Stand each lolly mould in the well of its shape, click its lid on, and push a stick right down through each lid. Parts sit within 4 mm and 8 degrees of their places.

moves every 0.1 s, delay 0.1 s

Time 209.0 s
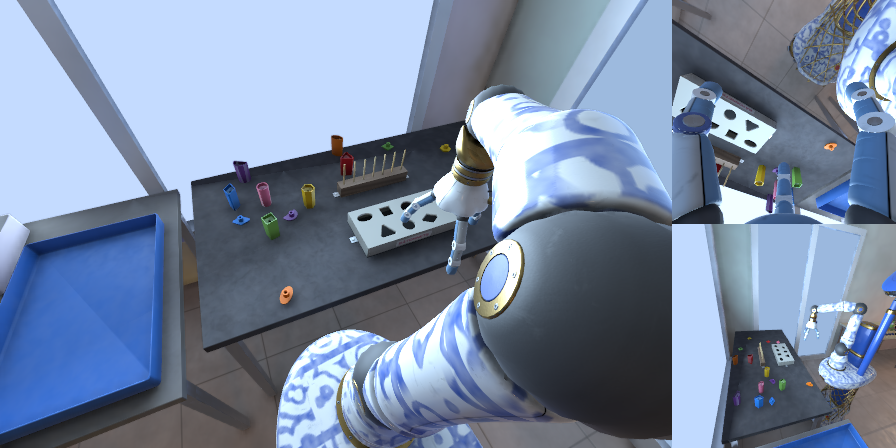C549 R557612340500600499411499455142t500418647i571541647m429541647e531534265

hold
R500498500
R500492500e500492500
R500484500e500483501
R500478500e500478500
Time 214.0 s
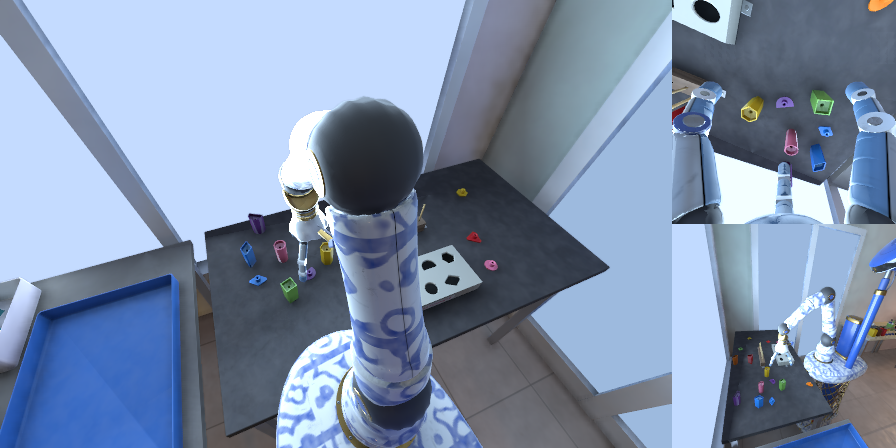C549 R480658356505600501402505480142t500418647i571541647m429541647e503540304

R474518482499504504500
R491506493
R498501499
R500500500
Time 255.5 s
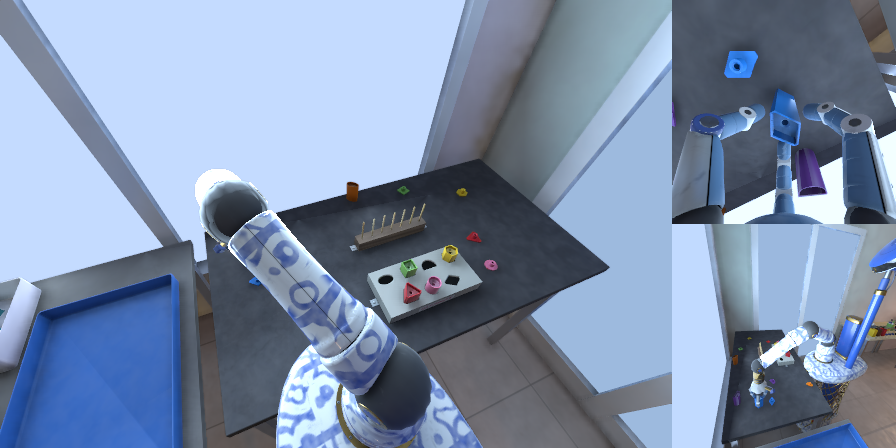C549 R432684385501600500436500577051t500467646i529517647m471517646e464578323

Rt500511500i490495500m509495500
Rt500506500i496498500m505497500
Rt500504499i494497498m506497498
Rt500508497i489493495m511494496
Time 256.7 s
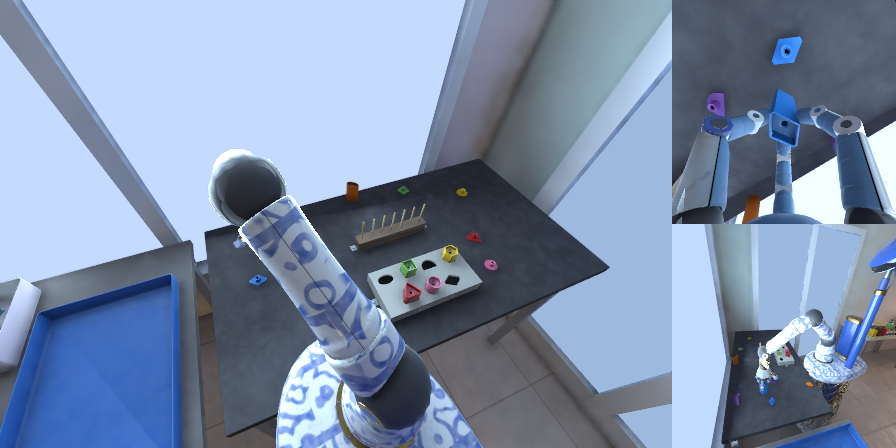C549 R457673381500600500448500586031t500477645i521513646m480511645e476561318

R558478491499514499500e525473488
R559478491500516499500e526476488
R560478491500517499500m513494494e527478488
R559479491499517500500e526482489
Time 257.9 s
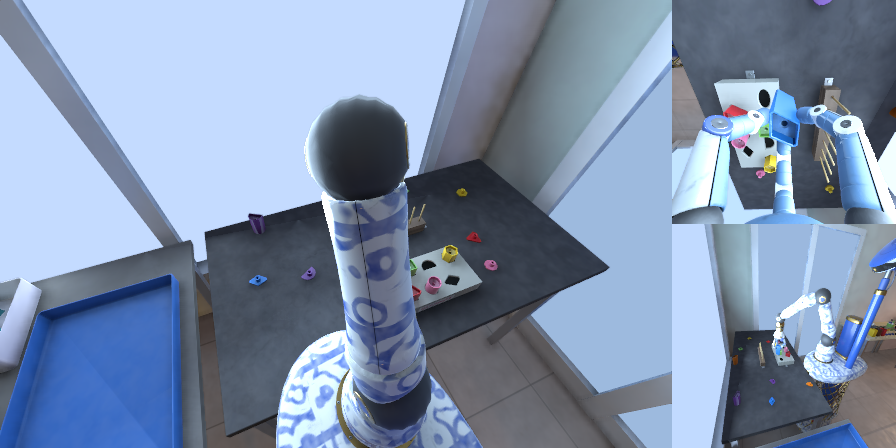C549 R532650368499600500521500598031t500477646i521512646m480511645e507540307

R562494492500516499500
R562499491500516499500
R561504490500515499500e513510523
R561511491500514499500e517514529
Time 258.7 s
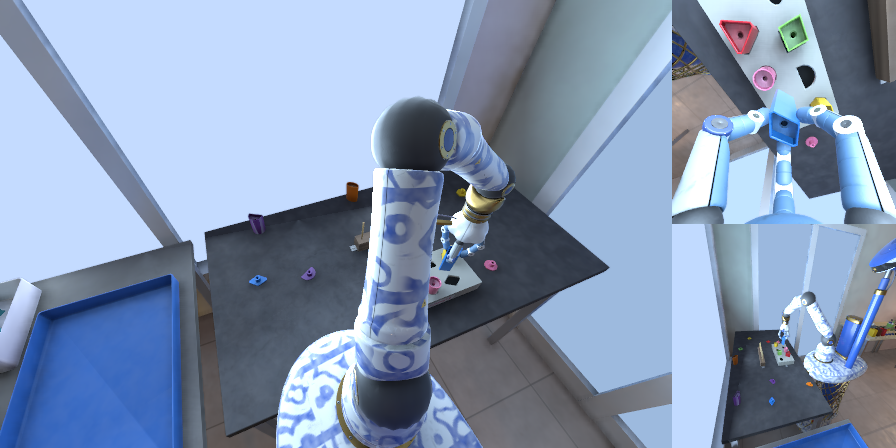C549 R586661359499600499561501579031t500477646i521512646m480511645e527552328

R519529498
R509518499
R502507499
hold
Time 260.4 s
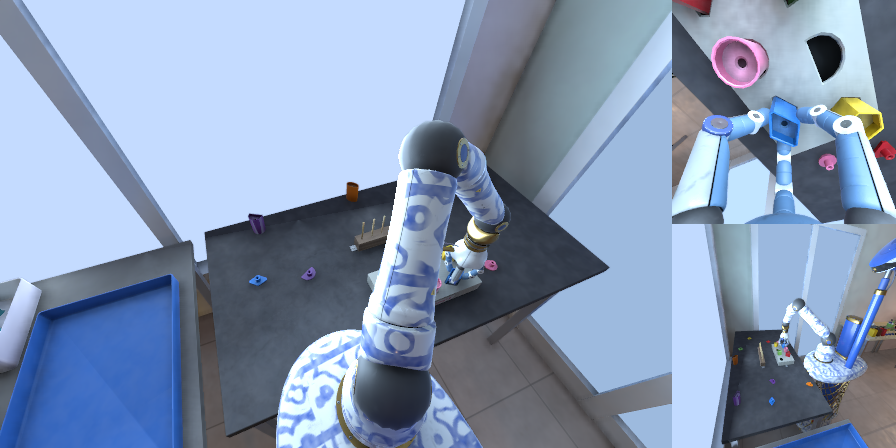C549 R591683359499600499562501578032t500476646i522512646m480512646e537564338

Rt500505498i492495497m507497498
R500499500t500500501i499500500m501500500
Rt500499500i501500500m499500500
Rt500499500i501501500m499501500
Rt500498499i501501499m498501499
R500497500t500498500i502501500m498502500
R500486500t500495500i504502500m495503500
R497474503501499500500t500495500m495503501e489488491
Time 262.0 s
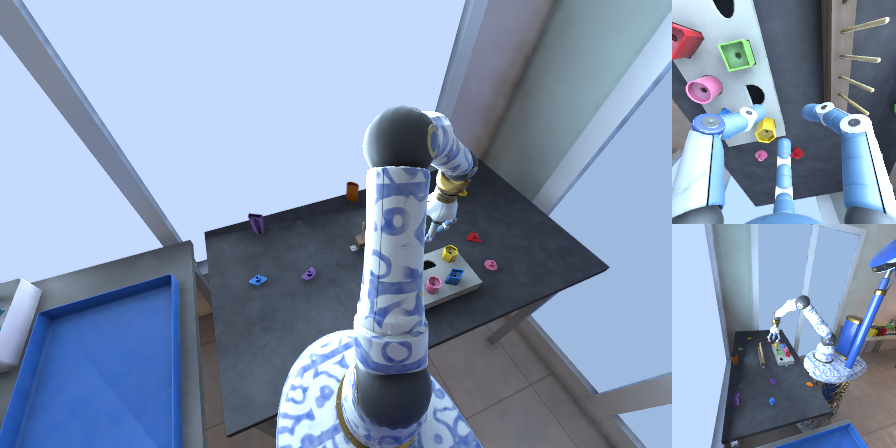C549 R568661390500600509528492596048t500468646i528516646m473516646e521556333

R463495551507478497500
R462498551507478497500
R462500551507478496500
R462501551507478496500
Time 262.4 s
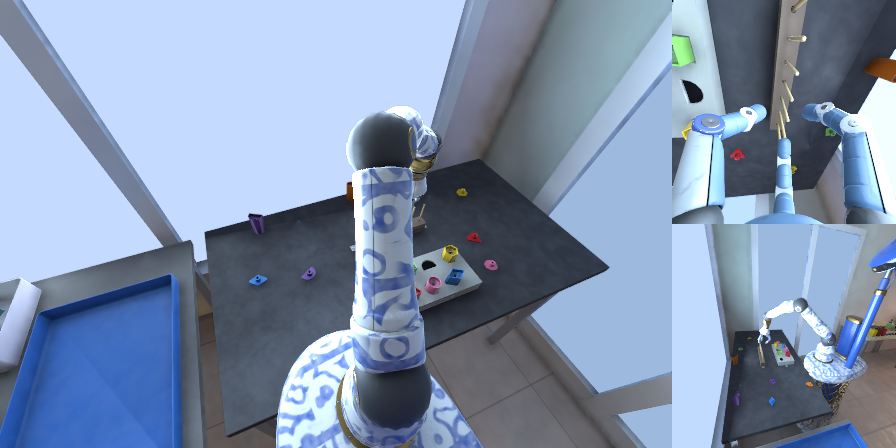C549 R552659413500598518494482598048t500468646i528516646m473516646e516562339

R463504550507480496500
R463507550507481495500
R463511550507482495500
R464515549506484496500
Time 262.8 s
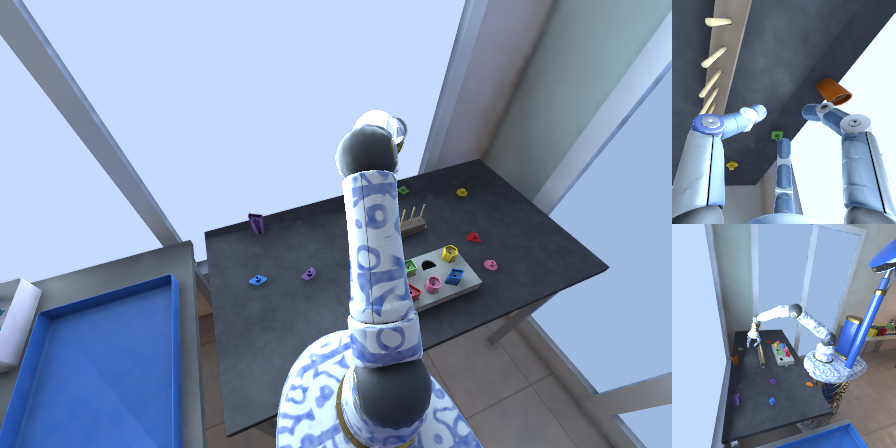C549 R535661435500597526463476590048t500468646i528516646m473516646e513574347

R468520546505487496500
R471524540504490497500
R480524528503494499500
R489520517
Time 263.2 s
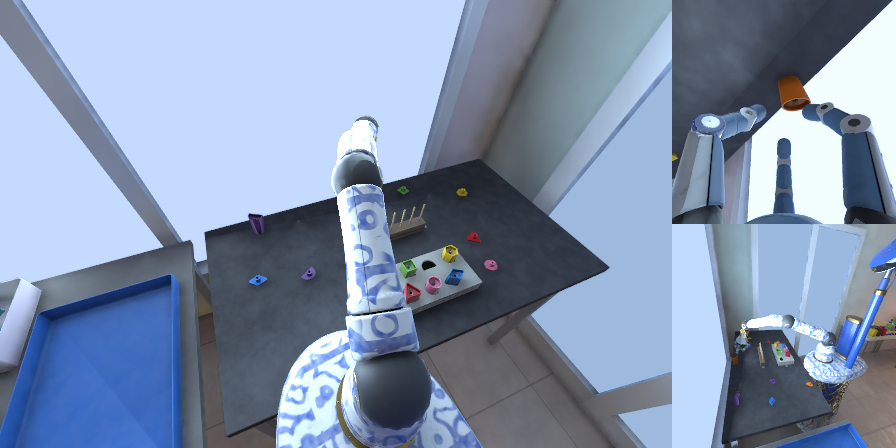C549 R521670454500595531445474580048t500468646i528516646m473516646e512595356

R496511509
R500504503501500500500
hold
hold
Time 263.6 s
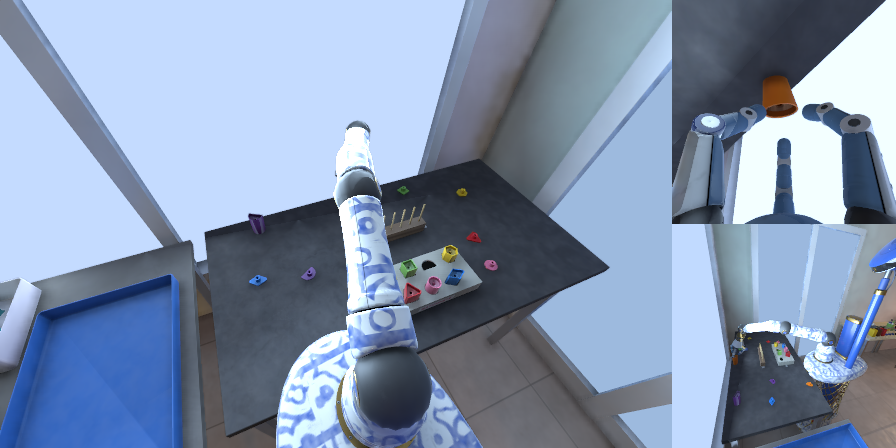C549 R519674457500595532445474579048t500468646i528516646m473516646e513600357

R501512502500497499500
R501523503500495498500
R501526502500496499500
R501521501
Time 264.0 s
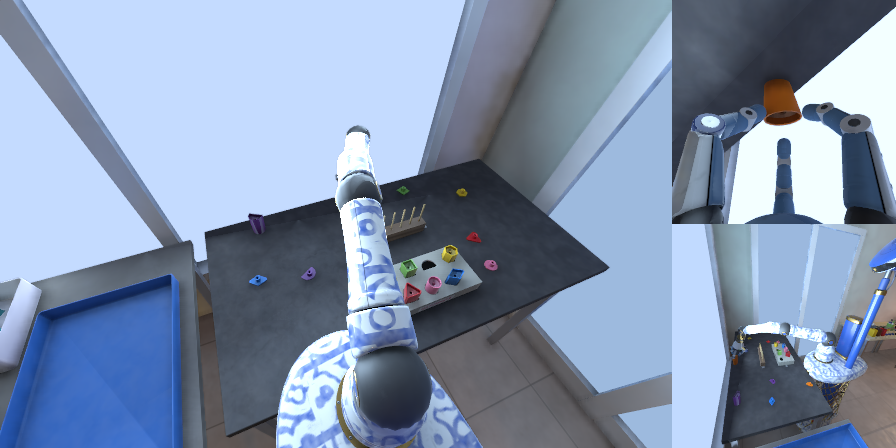C549 R519679458500595532441475577048t500468646i528516646m473516646e514605358

R501512500501500500500
R500504500
hold
hold
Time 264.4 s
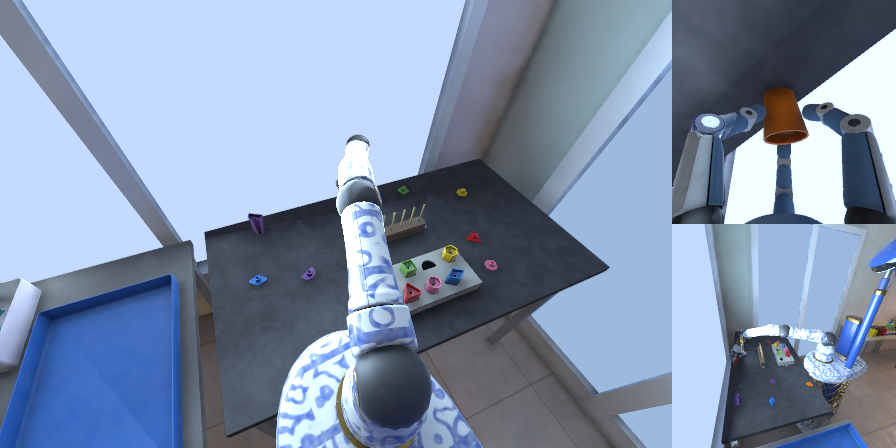C549 R519685458500595532440474576048t500468646i528516646m473516646e514608359

Rt500502500i498499500m502499500
Rt500507500i493496500m507496500
Rt500506500i495497500m504498500
Rt500503499i495497498m505497498
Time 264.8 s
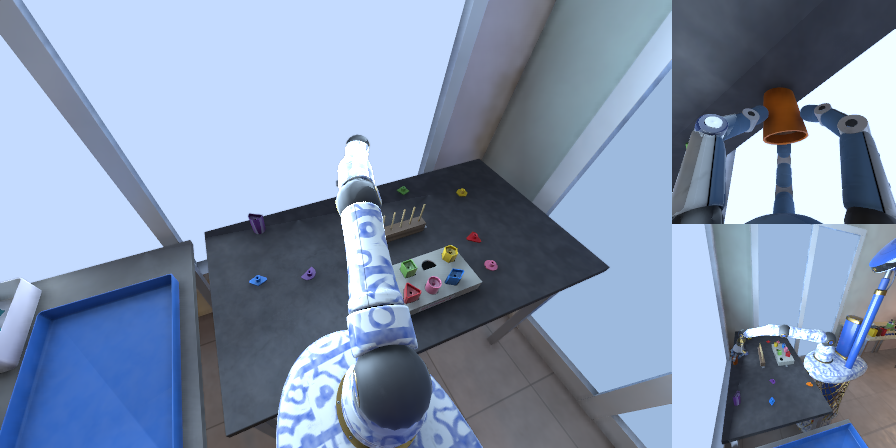C549 R519685458500595533440474576037t500473646i523514646m477513646e514608359

Rt500508498i489494496m511494496
Rt500511496i486492494m514492494
R500497499t500508497i490495496m510494496
R501487497500499500500
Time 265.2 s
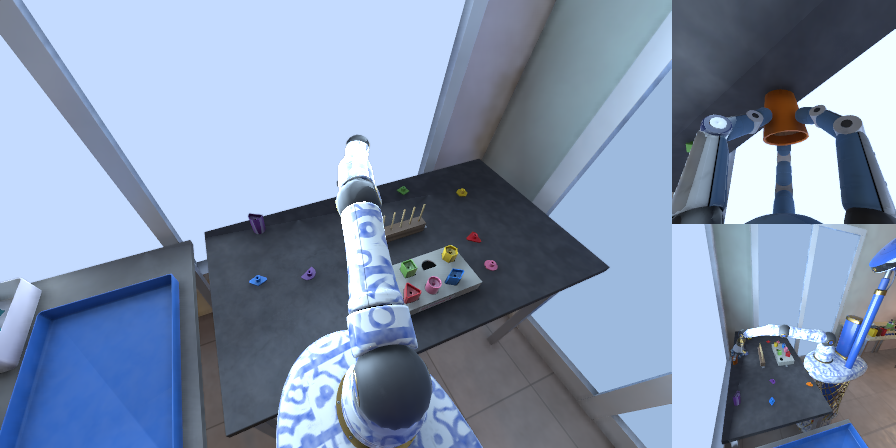C549 R519685458500595532440474576032t500476646i521511645m479512645e514607359

R502476493500498500500i490496496m510494496
R505466481499495500500t500507497m511494496e490454488
R507459468499493500500t500509497i488494495m512494495e490437480
R509459457499491499500t500510496i487493494m514493494
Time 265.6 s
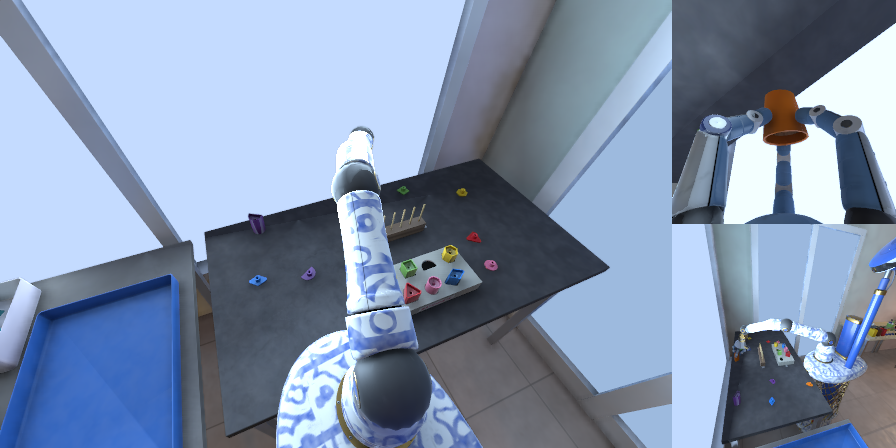C549 R522671450498595532435474572032t500476645i521511645m479512645e511587353

R510464452498489499500t500511496i486493494m515492493
R512468450498489500500
R512471448498488500500t500510496i486494494
R512474446498487500500
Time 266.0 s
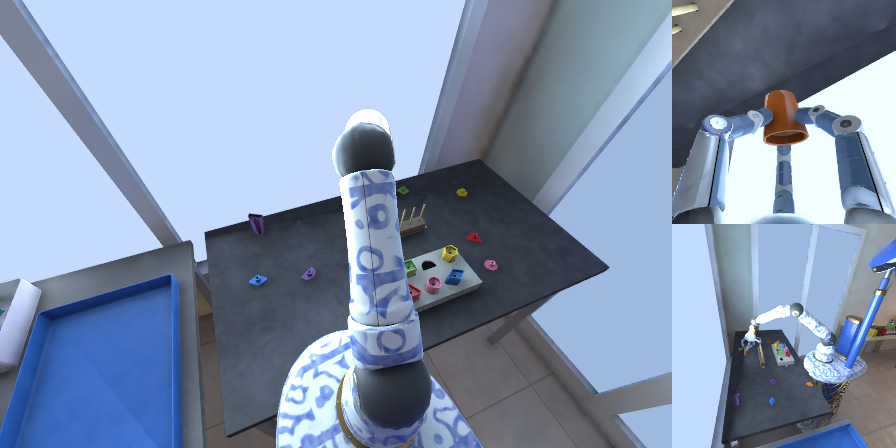C549 R526659431494595531426475562031t500476645i520511645m480512645e513567342

R513476445498486500500
R514480444498485500500
R514484443499486500500
R513488442499486500500
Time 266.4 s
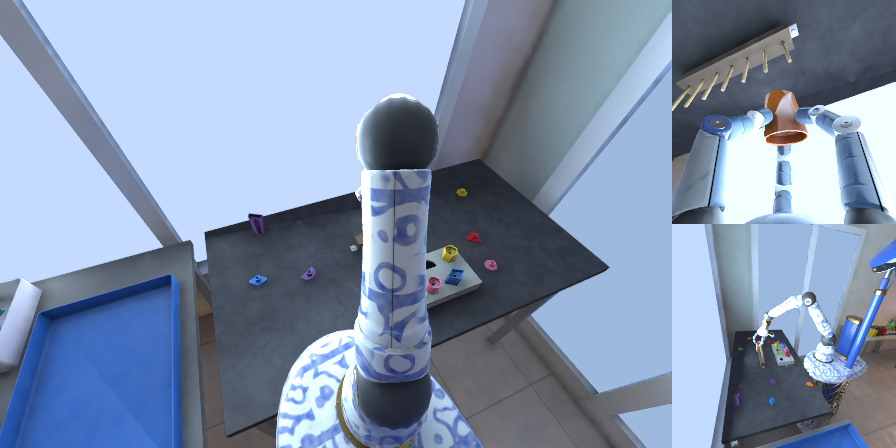C549 R531649407487595528414475545031t500476645i520511645m480512645e519549325

R513493441499486500500
R514501442499487501500
R514509443499488501500
R513519446499489500500
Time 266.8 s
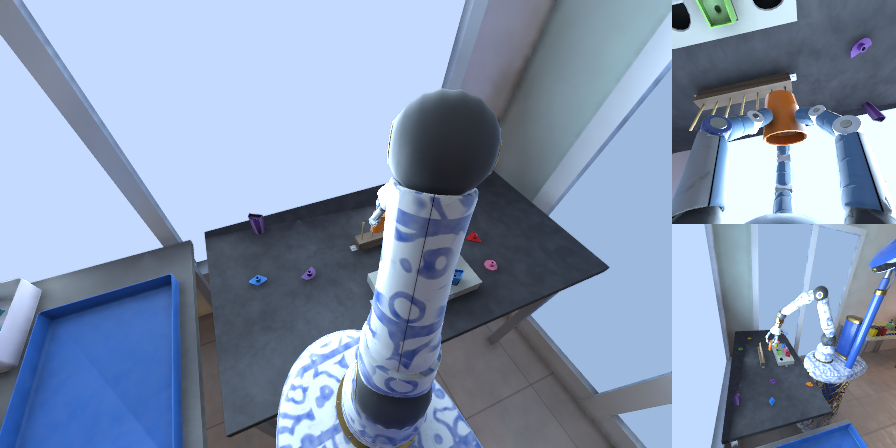C549 R537649378480595526407474526031t500476645i520511645m480512645e526538304

R511529452500489500500
R509537462500491501500i486495494
R507540472499494501500e511508519
R505534482499497500500
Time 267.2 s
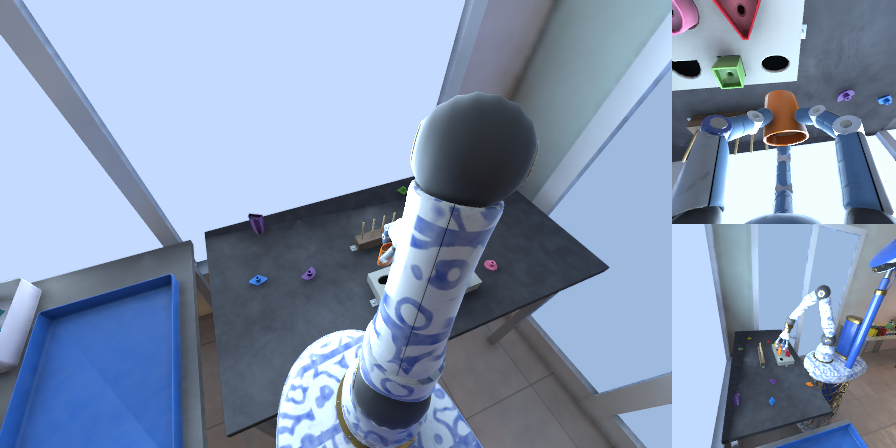C549 R540662362476594524405472514031t500476645i520511645m479512645e530538302

R503524491
R501512496
hold
hold
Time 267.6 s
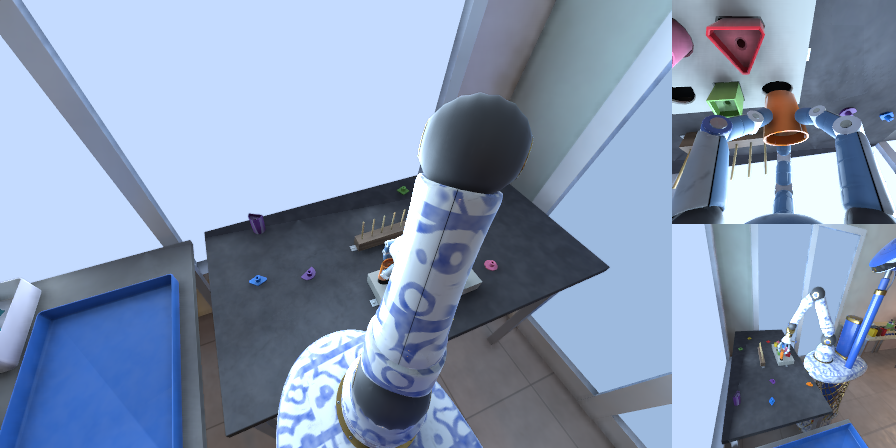C549 R541670358476594523405473512031t500476645i520511645m479512645e534541309

hold
R501501501499499498500
R501503501498499497500
R500504501497499497500
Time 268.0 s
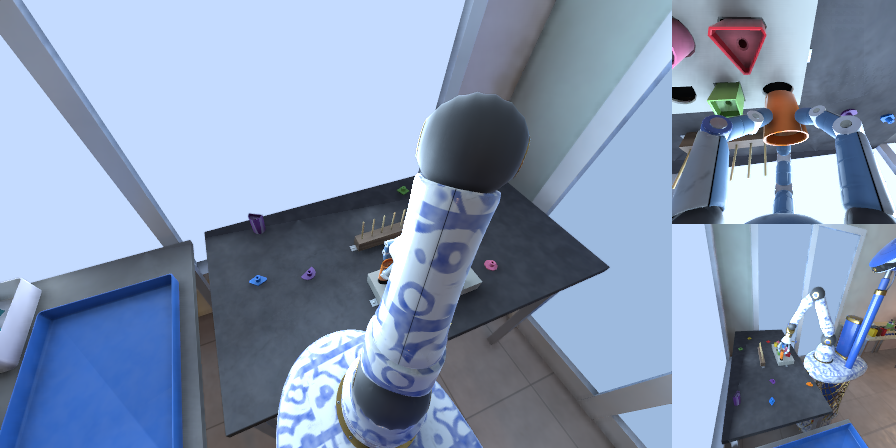C549 R541671359478595521404475512031t500476645i520511645m479512645e533541310

R500504501497499497500
R501508501498499498500
R500514500
R500520500
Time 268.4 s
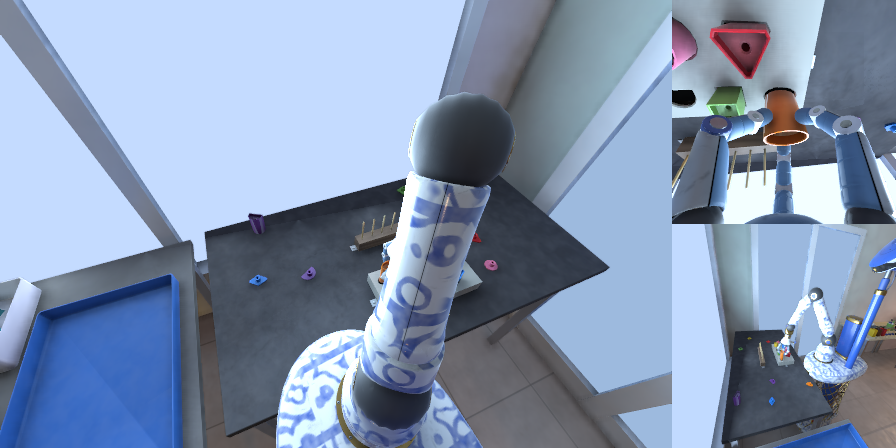C549 R541675359481596518403478511031t500476645i520511645m479512645e533543314

R500523499
R500519499
R500514499
R500507500
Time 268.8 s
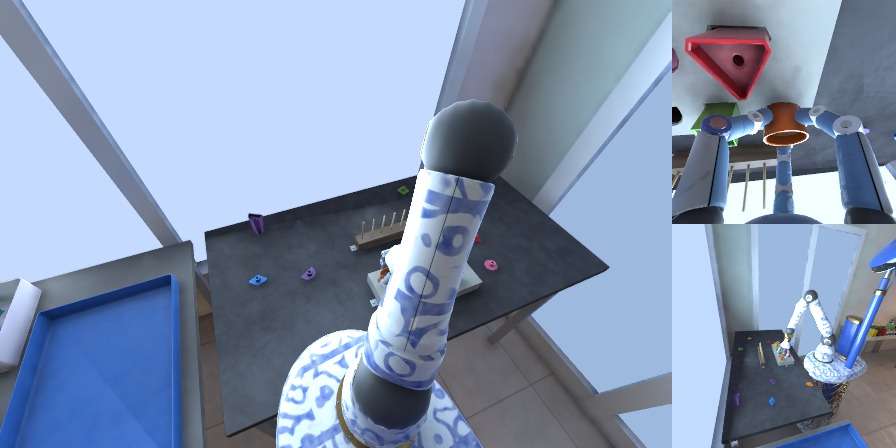C549 R541684359481596518403478511031t500476645i520511645m479512645e539548320

Ri486496494
hold
hold
Rt500505498i493497497m508496497
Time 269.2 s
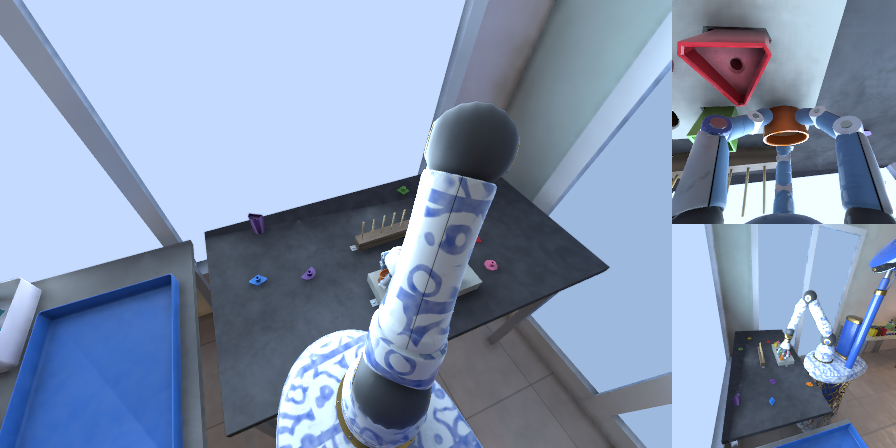C549 R541684359481596518403478511031t500476645i520512645m479511645e540548320

R500499500t500499500i500499500m501500500e505500498
Ri501500500m499500500
Rt500499500i501501500m499501500
Rt500498500i501501500m499501500
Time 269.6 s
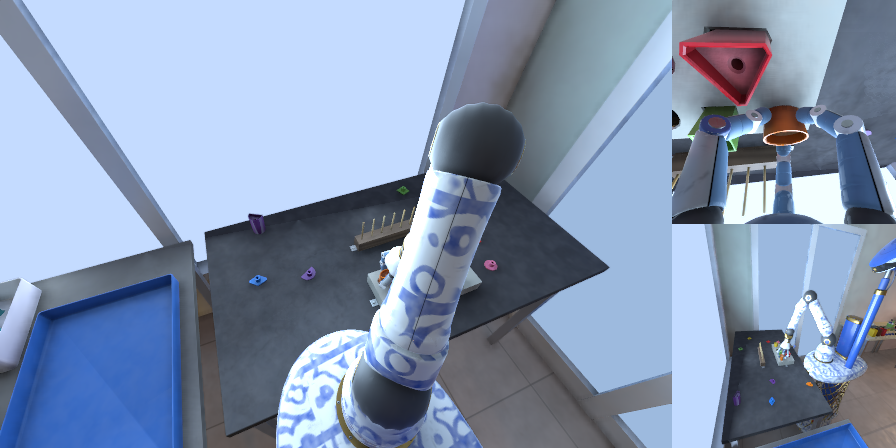C549 R541684359481596518403478511035t500475646i522512646m478512646e541548320

R500498500t500497500i502502500m498501500
R500487500t500495500i504503500m496503500
R497475502i504503501
R482470509499502500500t500497501i504502501m497502501
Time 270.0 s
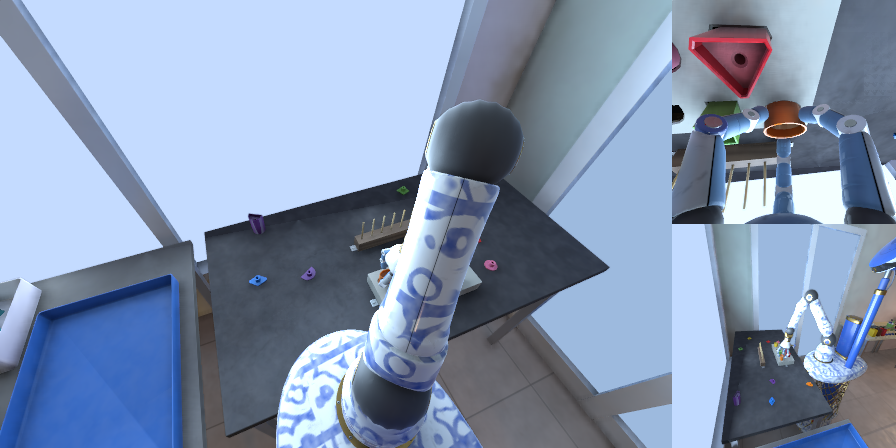C549 R541679359481596518403478511044t500470646i525515646m474515646e536545316

R465472518498504500500
R453480524497506499500
R447488528497507499500t500499500
R445494528497508499500
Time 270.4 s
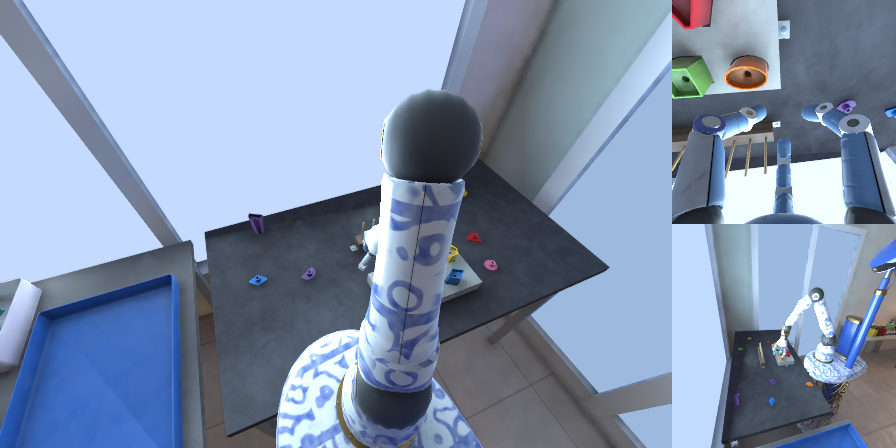C549 R522670369483597516404480520047t500468647i527516647m472516647e521542314

R445497528497508499500
R444499529497509499500
R444501528497510499500
R444502528497510499500
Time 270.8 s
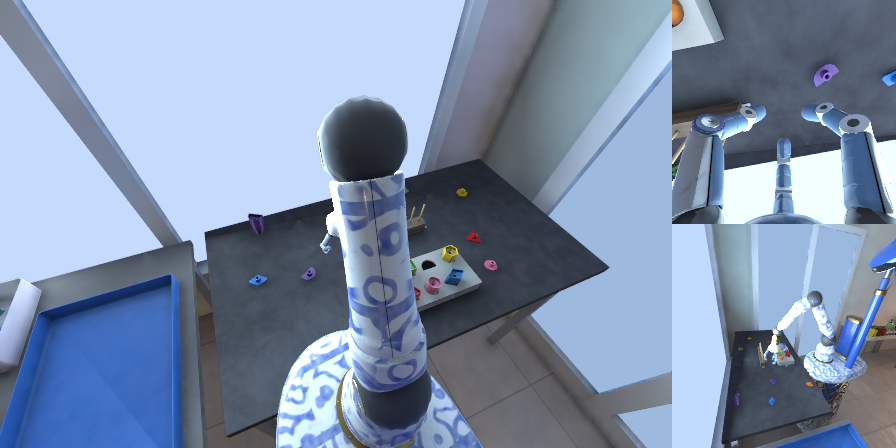C549 R498669382488599512407485534048t500467647i527516647m472516647e504547319

R444502529497510499500
R444503529497510499500
R445504528498509499500
R445505528498509499500
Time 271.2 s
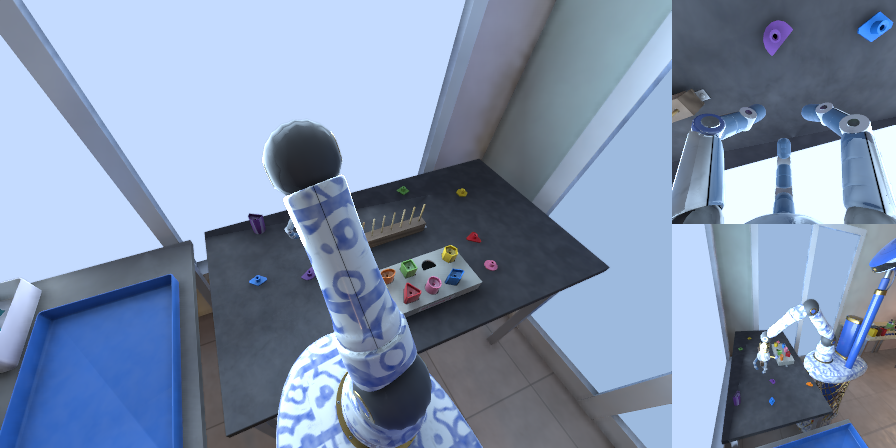C549 R473670395493599509413489548048t500467647i527516647m472516647e487559325

R446506528498509499500
R445506529499508499500
R446507529499507499500
R449507528499506500500
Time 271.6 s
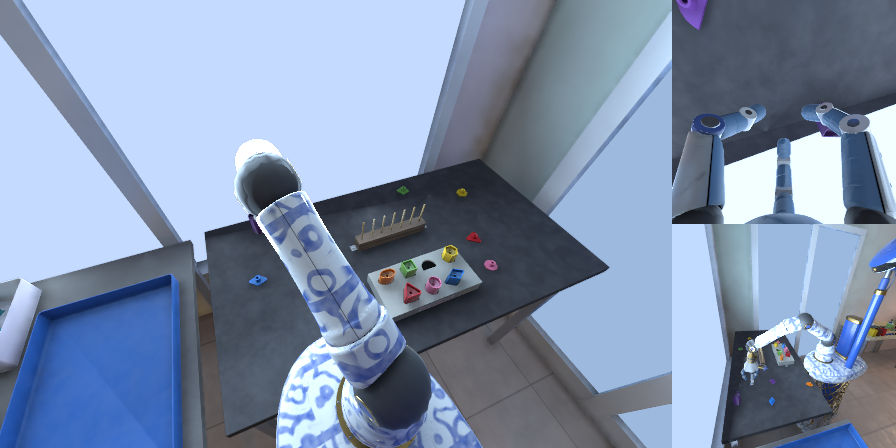C549 R449673407497600506419494558048t500467647i528516647m472516647e474577333

R454507525500505500500
R465506519
R477505513
R489502508
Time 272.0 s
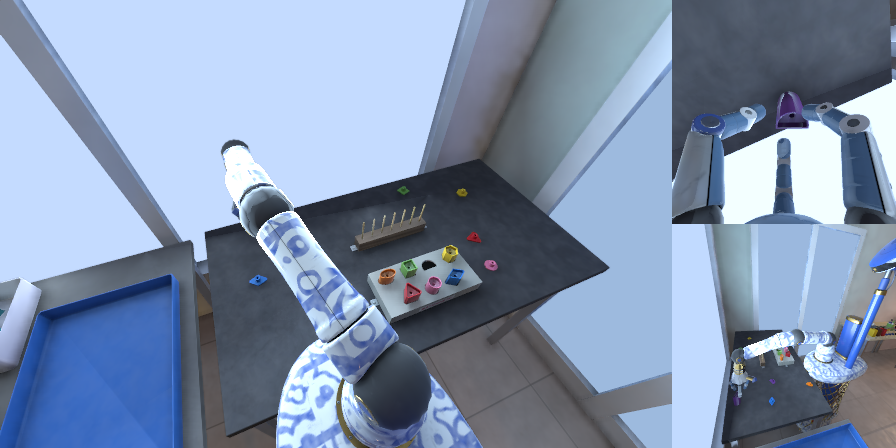C549 R433676415499600506421495561048t500467647i528516647m472516647e471599340

hold
hold
hold
hold
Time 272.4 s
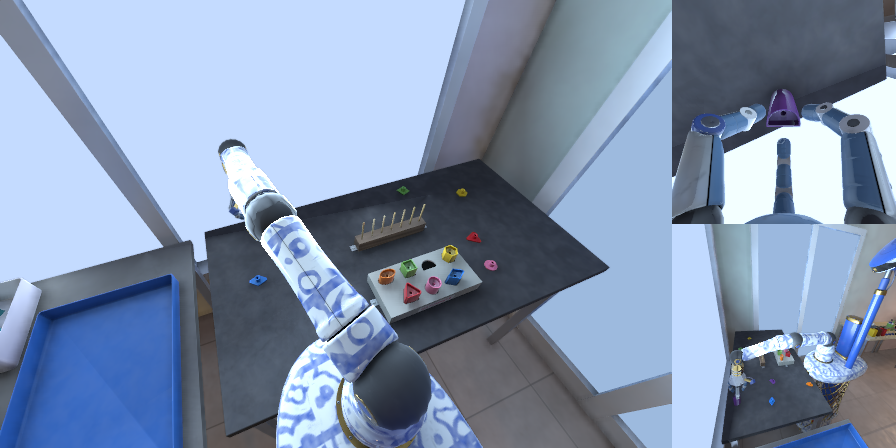C549 R432676416498600506421494561048t500467647i528516647m472516647e471601341

hold
R501509502500500501500t500501500
R501519504501500502500
R501520503
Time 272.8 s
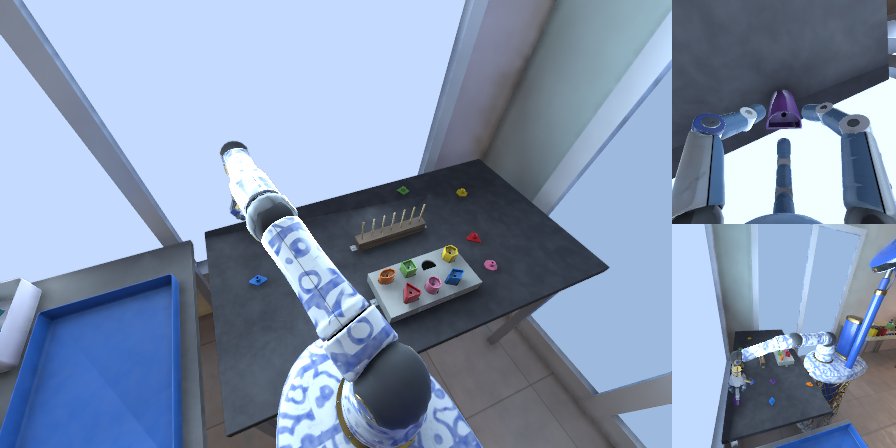C549 R432680417496600507421493561047t500468646i528516647m472516647e472602341

R500516500
R500509500
R500503500
hold
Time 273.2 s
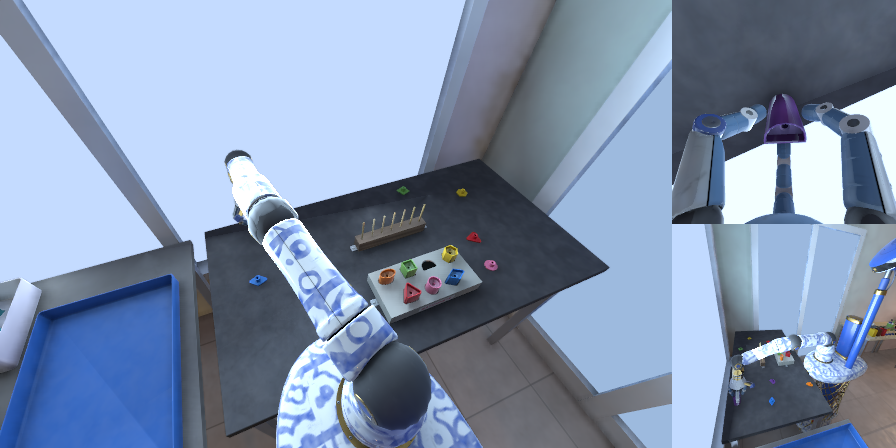C549 R432685417496600507421493561047t500468646i528516647m472516647e471604342

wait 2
Rt500502500i498499500m503499500
Rt500508500i493496500m508496500
Rt500507500i495497500m505497500
Rt500504499i494497498m506496498
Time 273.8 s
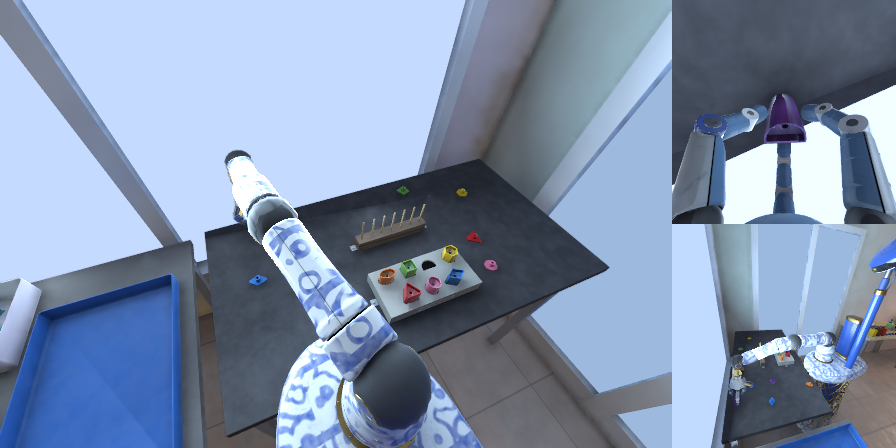C549 R432684417496600507421492561042t500471647i525515647m475515647e471604342

Rt500501500i499499500m502499500
Rt500504500i497498500m504498500
hold
Rt500499500i499500500m500499500
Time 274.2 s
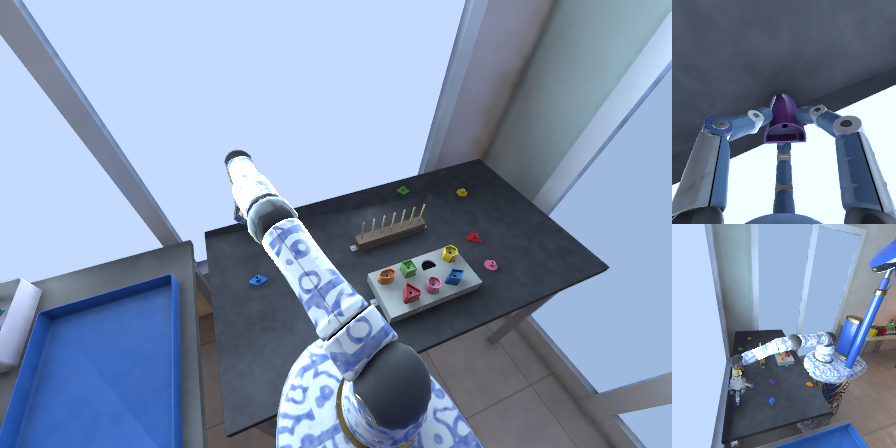C549 R432684417496600507421492561031t500477647i521512646m480512647e471604342

Rt500504498i494497497m506496497
Rt500509496i488493495m513493494
R502499500t500513494i484491492m517491491
R509493498500503500500t500512495i485492493
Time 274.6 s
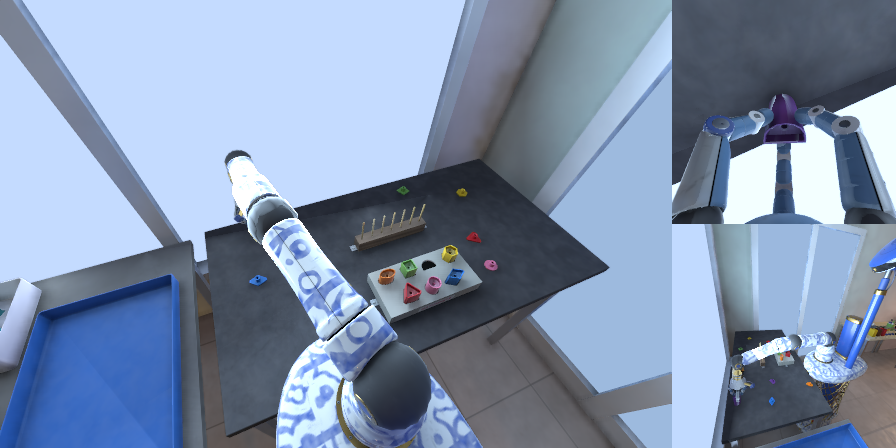C549 R433684417496600507421493561028t500478646i520510646m481511646e471604342

R519486494500506500500e498468490
R536480489499512500500e501454485
R550476485498519500500m516490492
R557474483498525500500i485494493
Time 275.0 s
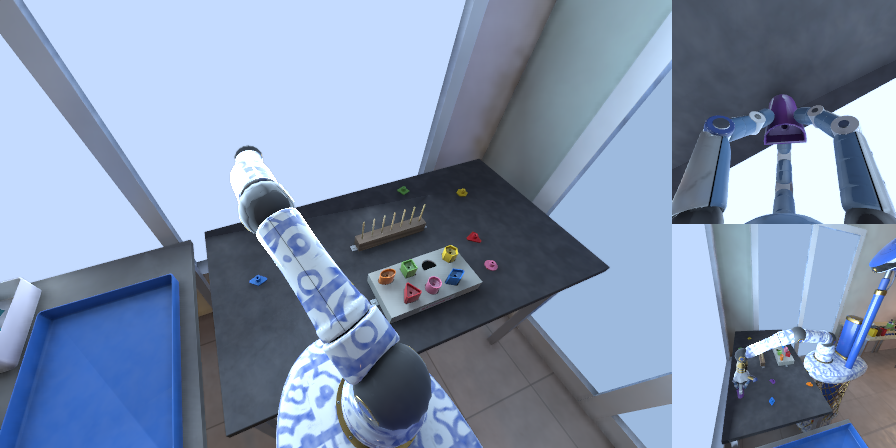C549 R444678413496600507431493572027t500479645i520510646m481511646e472591338

R558475483497528500500
R557476484497530499500
R558476484497533499500
R557476483497534499500
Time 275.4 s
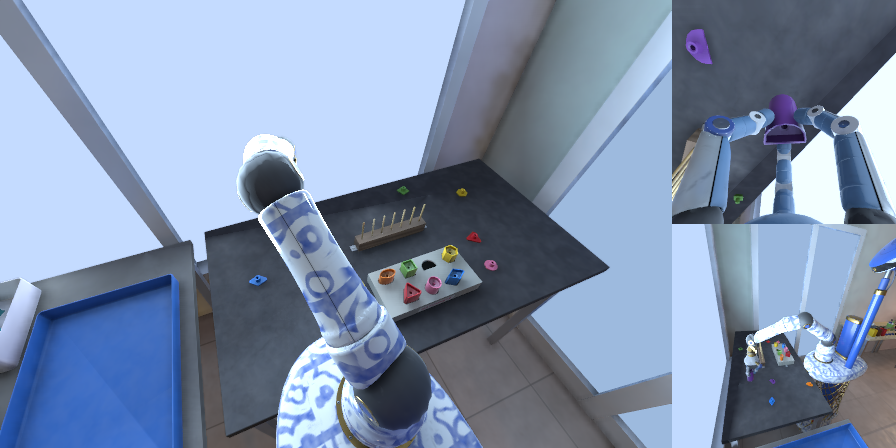C549 R473666405498600505474495596027t500479645i519510646m481511646e480567329

R558477483497536499500e511478486
R557479484498537498500e509483488
R557480484498537498500e510485490
R557481484498537498500e510488493
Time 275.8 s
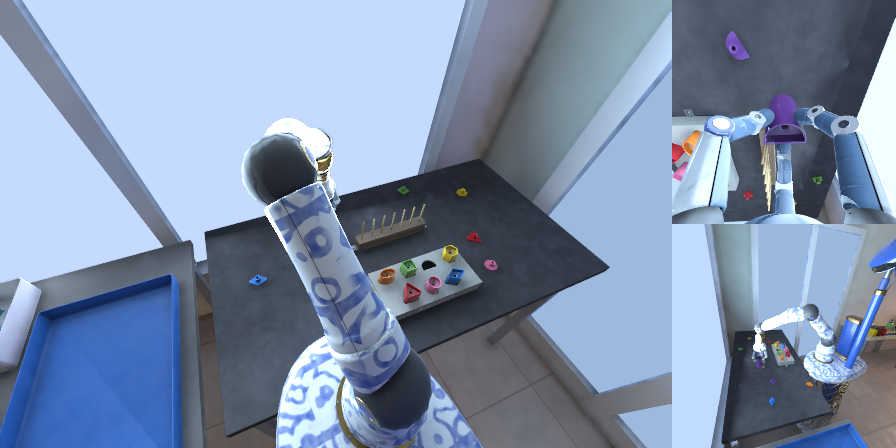C549 R495657398500600503522497597027t500479645i519511645m481511646e484560324

R557483484498537498500e510490495
R559485484499537498500e510493498
R560487484499537498500
R560490483499536497500
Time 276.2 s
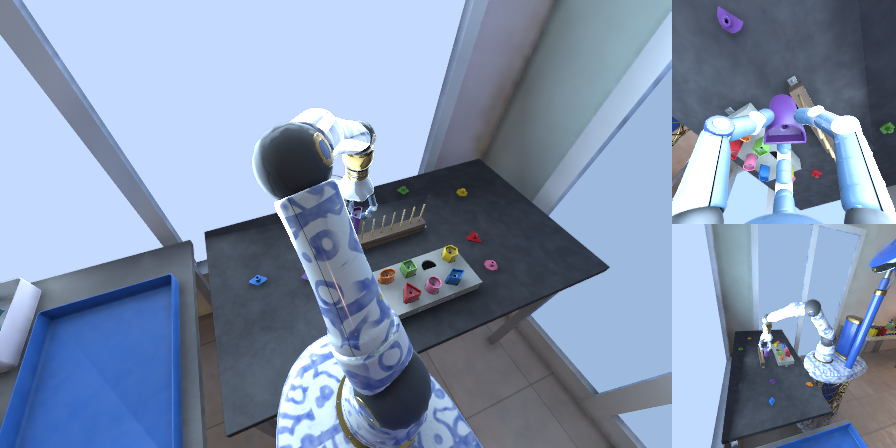C549 R523650389503600500576498565027t500479645i519511645m481511646e490554322

R561493483499535497500
R562498482500533497500
R562504482500531497500
R559513483500529497500
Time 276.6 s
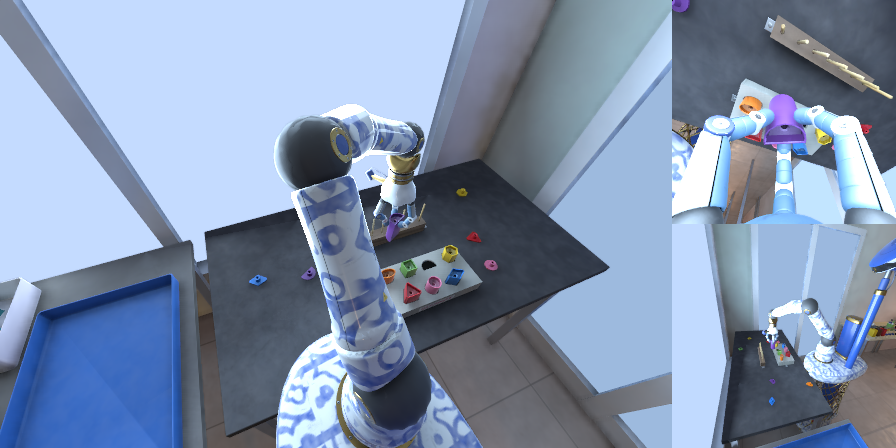C549 R550649381506600498598495520027t500479645i519511645m481511646e497555326

R556522484500526497500e517517527
R547532486501520498500e517521528
R538538489501515498500i485495494e518522526
R525533493500508498500
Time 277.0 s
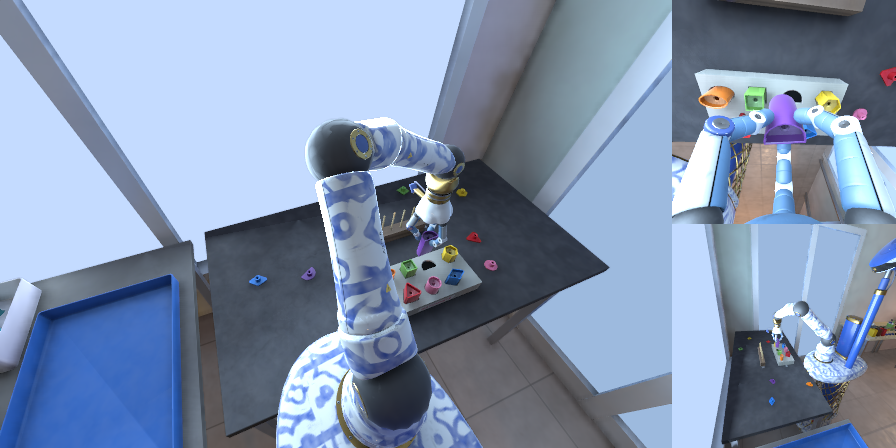C549 R571662375507600496599492488027t500479645i519511646m481511646e505564338

R513524496500503499500
R505512498
R501504499
hold
